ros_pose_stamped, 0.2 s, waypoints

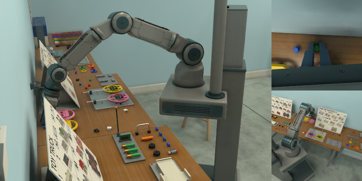R 648 425 19, 29 24 -93, 62 -79 -1, 11. Base. Camera -94 1601 674, 24 -90 -37, -97 -25 -3
pose: {position: {x: 0.6484, y: 0.4252, z: 0.0187}, orientation: {x: -0.928, y: -0.319, z: -0.179, w: 0.067}}
gripper: {position: 0.0107}
base: {forward: 0.0000, left: 0.0000, turn_left: 0.000}

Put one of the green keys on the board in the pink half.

pose: {position: {x: 0.6448, y: 0.4220, z: 0.0285}, orientation: {x: -0.928, y: -0.319, z: -0.179, w: 0.067}}
gripper: {position: 0.0072}
